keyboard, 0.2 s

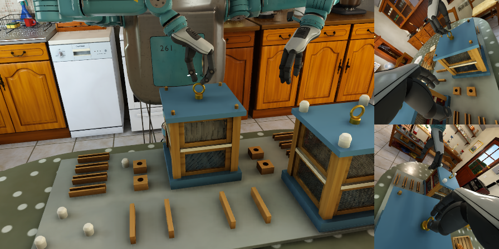R 27 288 795, -1 100 0, 92 1 -39, 12, tips 15 33 125, 21 60 125, 4 60 125. L 296 305 848, 0 100 0, 65 0 76, 60, tips 15 -9 125, 21 -84 126, 4 -84 125. Base. Camera 591, -1 48 88, 100 3 0

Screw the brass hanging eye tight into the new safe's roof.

R> a2 q19
